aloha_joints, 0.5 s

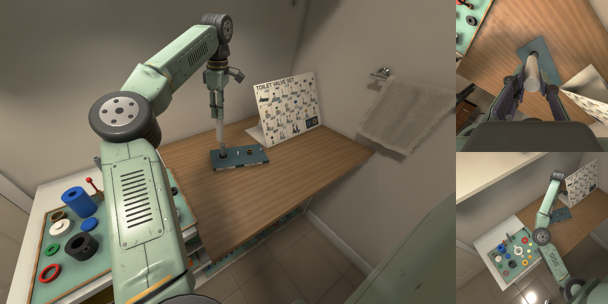R joints 0 115 84 58 72 108 75, 738 -320 1047, 0 1 -100, 67 -74 -1, 26. Torso joints 603. Base. Camera 228 -45 1342, 65 -40 -64, -52 -85 0
[-0.001, 1.999, 1.465, 1.020, 1.250, 1.883, 1.312, 0.21, 0.603, 0.000, 0.000, 0.000]

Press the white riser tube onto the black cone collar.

[0.009, 1.979, 1.474, 1.040, 1.261, 1.854, 1.291, 0.13, 0.603, 0.000, 0.000, 0.000]
